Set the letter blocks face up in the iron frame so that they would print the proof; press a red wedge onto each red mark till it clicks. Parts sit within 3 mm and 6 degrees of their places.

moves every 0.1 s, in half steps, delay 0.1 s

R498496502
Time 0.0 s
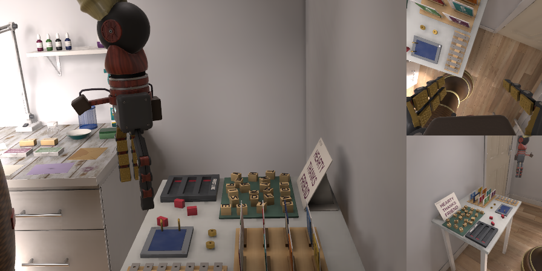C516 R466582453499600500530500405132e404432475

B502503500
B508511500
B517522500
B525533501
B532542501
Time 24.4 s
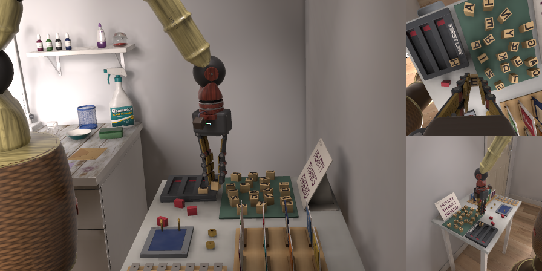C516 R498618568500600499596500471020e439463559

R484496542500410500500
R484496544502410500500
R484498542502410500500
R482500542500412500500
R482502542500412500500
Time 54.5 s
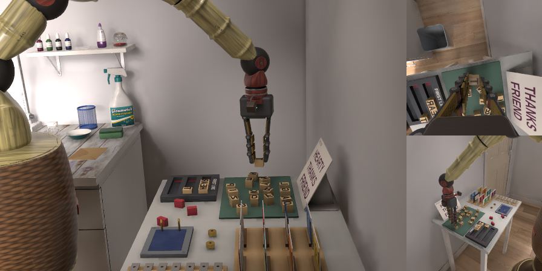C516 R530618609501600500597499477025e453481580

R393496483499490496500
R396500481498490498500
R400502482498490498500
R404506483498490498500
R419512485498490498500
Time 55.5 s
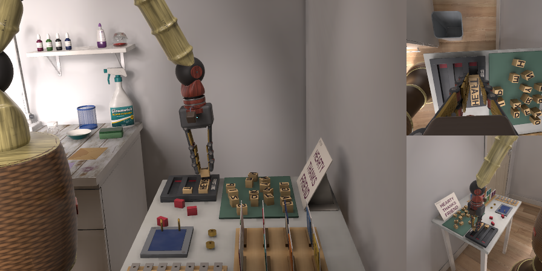C516 R491622603507600499599493491025e434465579

hold
hold
R498508498
R498518498
R498526498
R500520498
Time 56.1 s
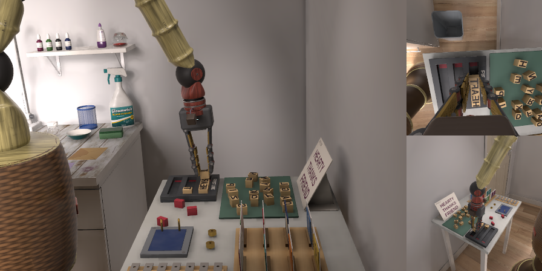C516 R491624603507600499599493491025e435466580

R501516494501500504500
R501510492501500508500
R501506492501500508500
R501502496501500506504
R501500496501500504500
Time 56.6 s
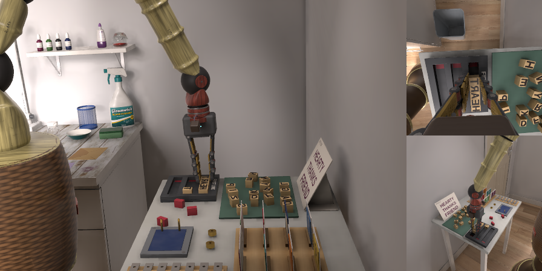C516 R491628602503600499600497491026e438470580

hold
hold
R498496498
hold
hold
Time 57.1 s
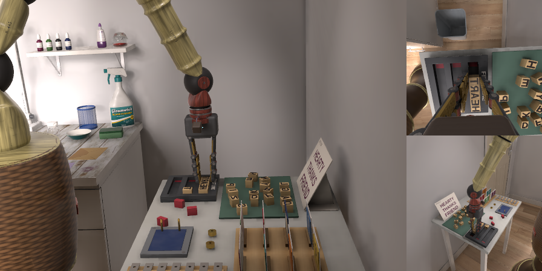C516 R491629602500600500600499491030e440471580

hold
R498482498
R503466496
R522452490500504500500
R546454480500510500500
R577466467500514500500
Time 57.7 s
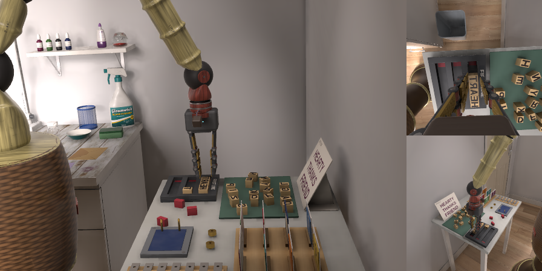C516 R493623601501600499600499490030e438468578

R599480459500518502500
R608492454500518502500
R612494455500518500500
R604500456500518498500
R597506459500516498500
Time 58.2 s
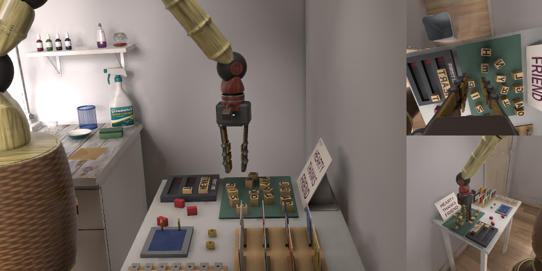C516 R517619592499600499597501476030e448473572

R571516468500512498500
R546522480500510498500
R520516491
R505504497
hold
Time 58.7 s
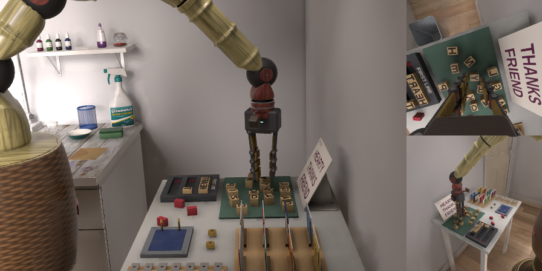C516 R533623585499600500594501466030e457484568

Re515504507
hold
hold
hold
R498504500
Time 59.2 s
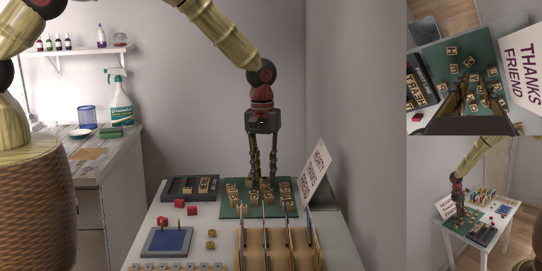C516 R533623585500600500594500466030e457483568

R498514500500500500500
R498522500
R500518498
R498514498
R498508498
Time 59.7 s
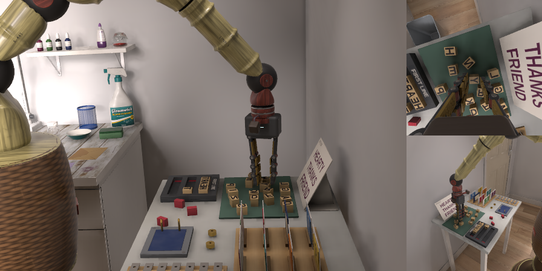C516 R533627585499600500594500466030e459486569

R498504500
hold
hold
R498496498500500500494
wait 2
R498496500
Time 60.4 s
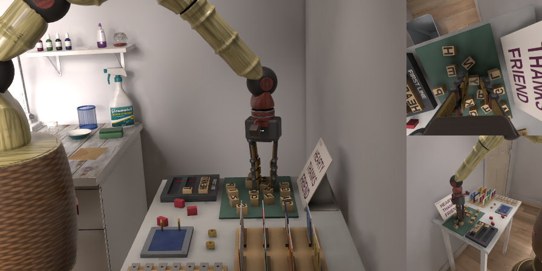C516 R533629585500600500594500466030e459487569

hold
hold
hold
R498488498
R498476498
R498462500
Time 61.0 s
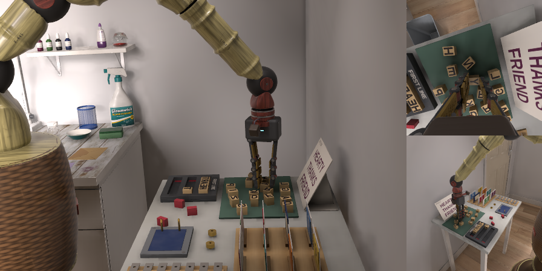C516 R533629585499600500594500466026e459486569

R494456501
R480456509500496500500
R460462519500492500500
R435474533500488498500
R417482542499486496500
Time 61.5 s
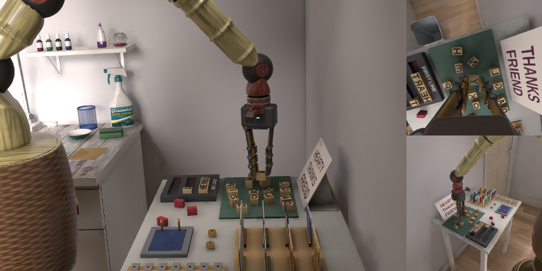C516 R530620587500600500595500469025e454479569

R408490546499486496500
R408494546499486496500
R409498545500486498500
R409500545500484498500
R415504544501486496500
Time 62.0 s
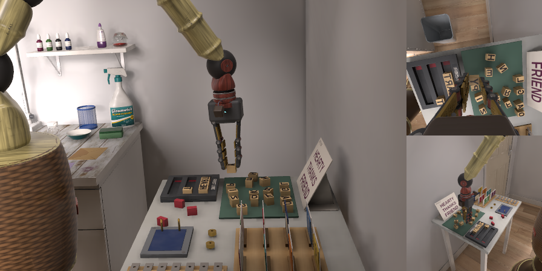C516 R508618599504600499598496481025e442468576

R422508539499488496500
R442514528498490498500
R465516516500492500500
R483512505
R494504499
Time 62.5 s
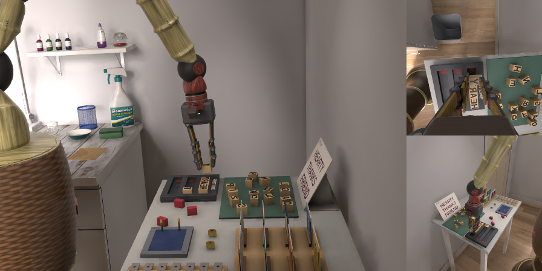C516 R492621608508600498599492491026e434465582

hold
R498496498
hold
R498504498
R498514498
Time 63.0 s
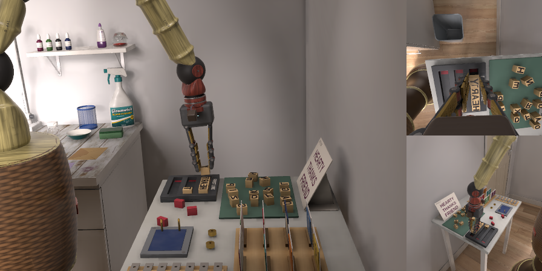C516 R491622608507600499599493491025e434465582

R498522498
R500522498
R501518496500500502500
R501512494501500506500
R501508492503500509500
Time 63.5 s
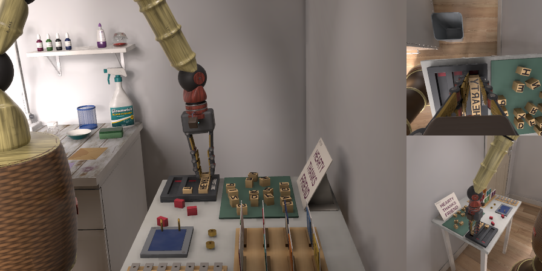C516 R491627608506600499599494491026e437469583

R501504494503500509500
R501502496501500506504
hold
hold
hold
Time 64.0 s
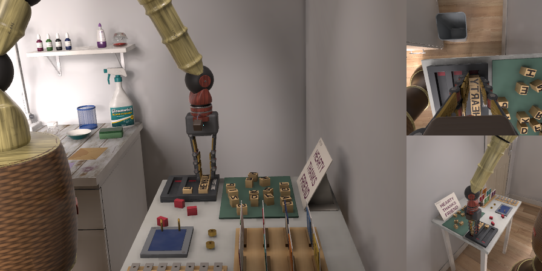C516 R492629607500600500600500491026e440471583

hold
hold
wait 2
R498480498
R500466498
R516454499500504500500
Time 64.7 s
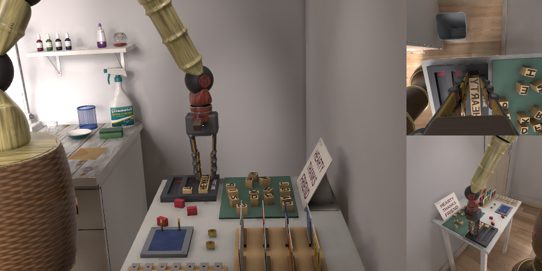C516 R492628607500600500600500491030e440471583

R533456498500508500500
R565464500500514500500
R586478499500516502500
R597490501500518502500
R599498502500518500500
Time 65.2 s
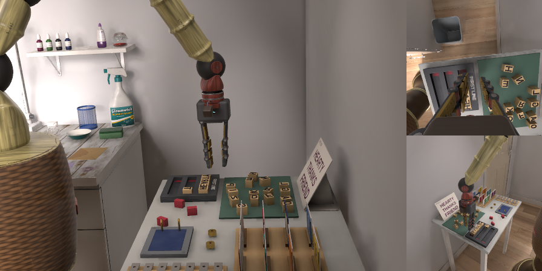C516 R503619607500600499599500483030e441470581

R591502500500516498500
R580508498500514498500
R555514498502512498500
R533520500500508498500
R514514499500504498500
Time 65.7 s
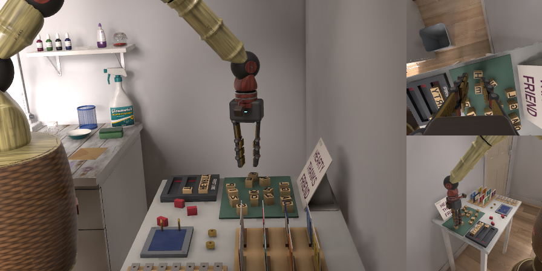C516 R525621608499600500595501470030e452481580

hold
hold
hold
hold
R498506498
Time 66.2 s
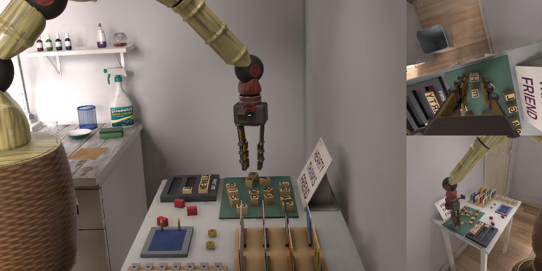C516 R527623608500600500595500468030e454483581

R498516498
R498520498
R498518498
R496514497
R496510497
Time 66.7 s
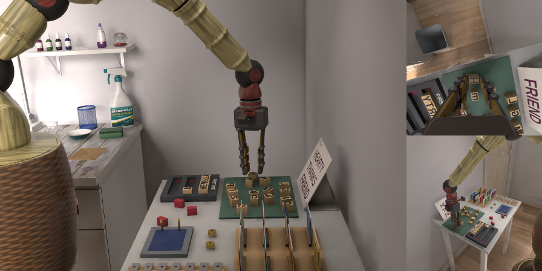C516 R527627608500600500595500468030e455486581

hold
hold
R498496498500500500494
R498498498
hold
hold
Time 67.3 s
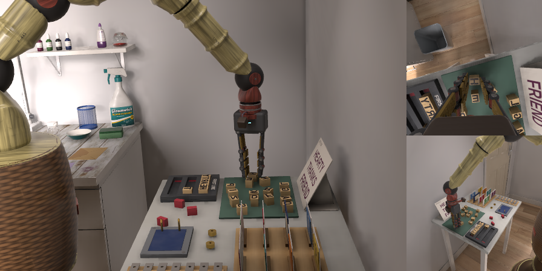C516 R527629608500600499595500468030e456487581

hold
hold
R498494498
R498486498
R498476498
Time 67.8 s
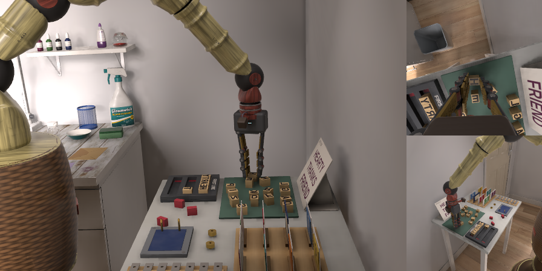C516 R527629608500600499595500468026e456487581

R498464498
R494458497
R477456490500496500500
R455460480500492500500
R426470468500490498500
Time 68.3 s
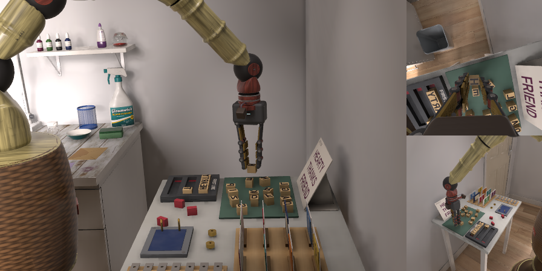C516 R526621607500600499595500469026e452481580

R407480461501488496500
R398490459499486496500
R398496459499486496500
R398498457498486498500
R398500457498486498500
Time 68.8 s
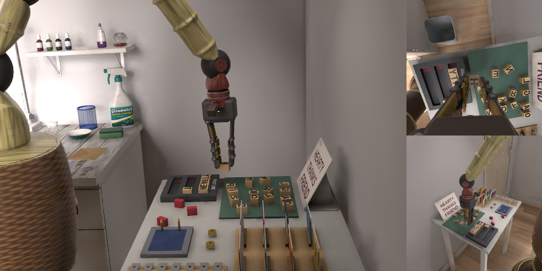C516 R504617599504600500598496479026e439466576

R404504460498488498500
R411508464498488498500
R432514471498490498500
R457518480
R479514490
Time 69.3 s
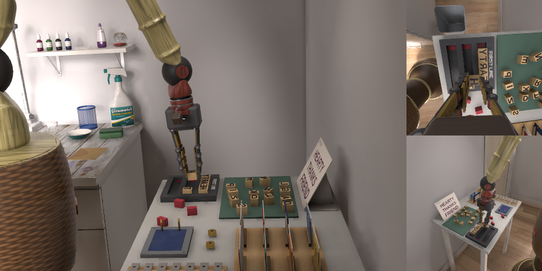C516 R481620590507600499599493490026e429459572

R494504497500498502500
hold
hold
hold
hold
R499508496
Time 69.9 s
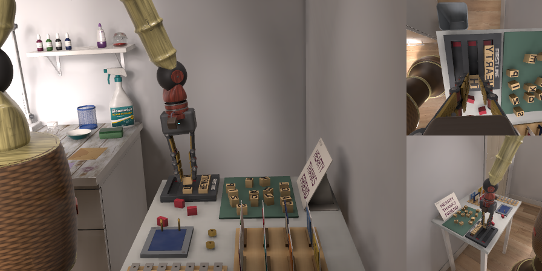C516 R478622589507600499599493492026e429459572

R499520496
R498526498
R500522498
R501514494500502502500
R502510490501502506500
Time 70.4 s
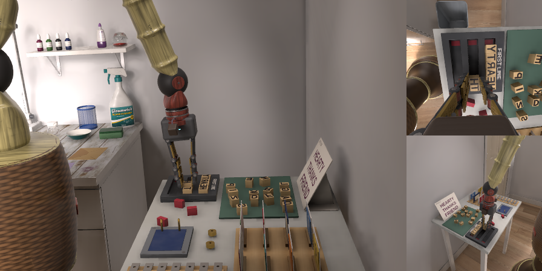C516 R479626589507600499599493492026e432463573

R501506492503500509500
R501504496503500509504
hold
R499498496500500502500
hold
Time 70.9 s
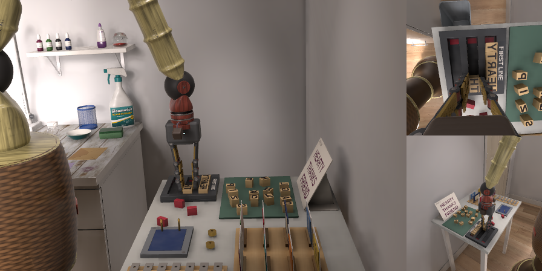C516 R479629588501600500600499491026e436465573

hold
hold
hold
hold
R498482500
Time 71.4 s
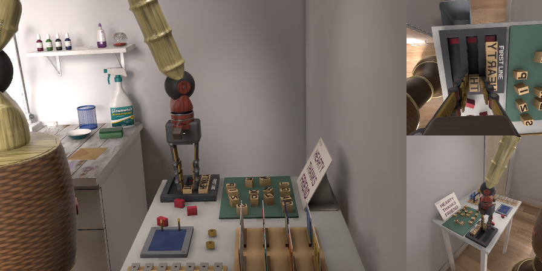C516 R479629588500600500600500491030e436465572

R500466498500502500500
R516454491500514500500
R536456480500530500500
R566466469500546500500
R584480460500556500500
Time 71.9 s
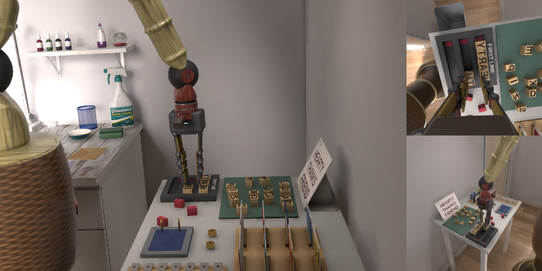C516 R484620586501600500597499478030e433461570

R595490456502560500500
R596494454502560500500
R596494454500560500500
R594496454498560500500
R595496456498560498500
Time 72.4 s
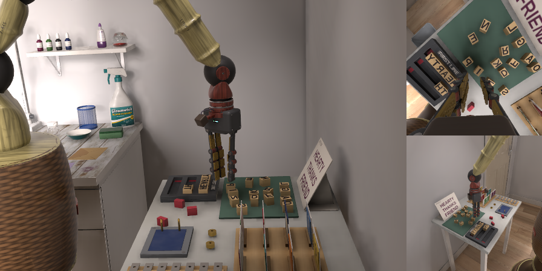C516 R508619575499600500573500432030e443466563

R593500456500558498500
R591504457500556498500
R580510462500552500500
R558516474500542498500
R535518484500528498500
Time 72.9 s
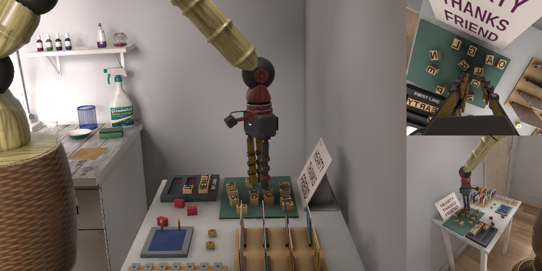C516 R530621565498600500532500405030e455477557

R512512492498514498500
hold
R498496502
hold
hold
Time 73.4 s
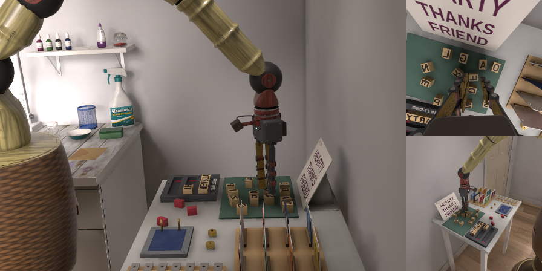C516 R534623563499600499523500403030e458481556

hold
hold
R498496502
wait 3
R498506500
R496516499500502500500
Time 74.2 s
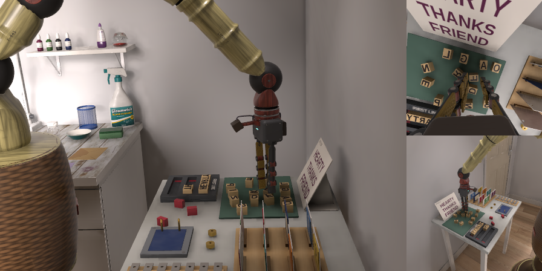C516 R534623563500600499524500403030e458481557

R496522499
R498518500
R498514500
R496510499500500500494
hold
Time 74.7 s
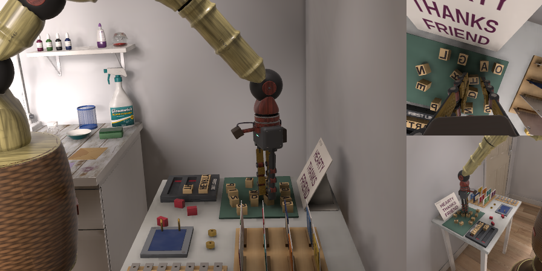C516 R534628563499600499523500403030e459485557

hold
hold
hold
hold
hold
R498488502
